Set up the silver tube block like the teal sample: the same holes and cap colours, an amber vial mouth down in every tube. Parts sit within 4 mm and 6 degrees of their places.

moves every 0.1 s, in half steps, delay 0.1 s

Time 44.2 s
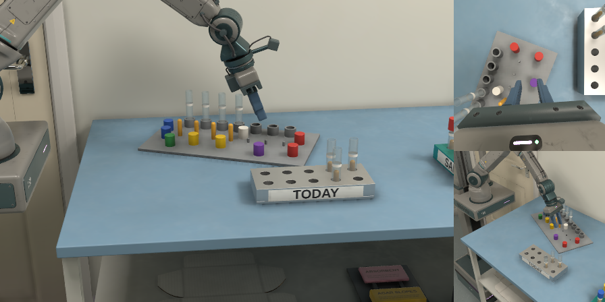C522 R518638638535594505514500401032e422537635

R432528583501494502500e460492544
R441530572501494502500
R455530554
R473526530
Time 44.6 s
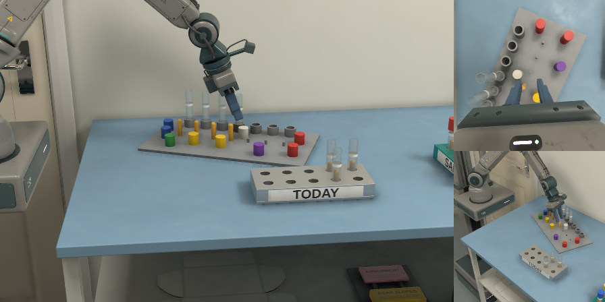C522 R505643654534594506518500402032e415535644

R487518514
hold
R500502500
hold
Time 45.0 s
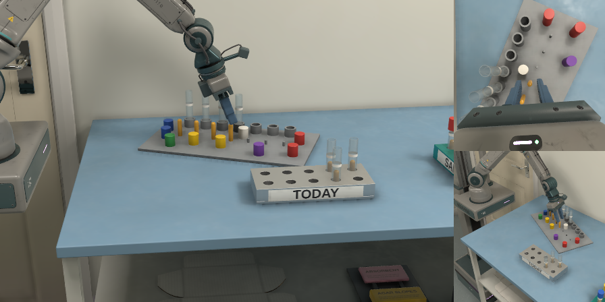C522 R503647657534594506518500402032e414536646

hold
R500512500
R500524500
R500534500
R502534499
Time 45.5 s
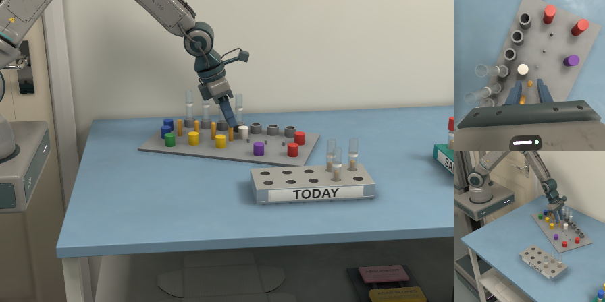C522 R503650657533594506518500402032e415537646

R500524500
hold
hold
hold
hold
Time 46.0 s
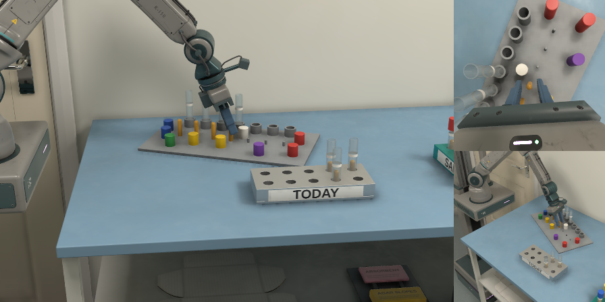C522 R503654657533594506518500402032e417539647

R500500500500500500477
hold
hold
hold
R499488498
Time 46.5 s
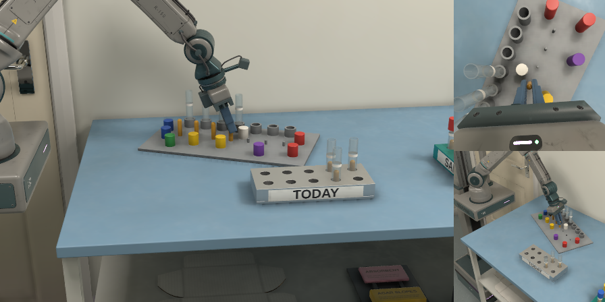C522 R503654657533594506518500402011e417539647

R499466498
R501442502
R503424510
R506416521
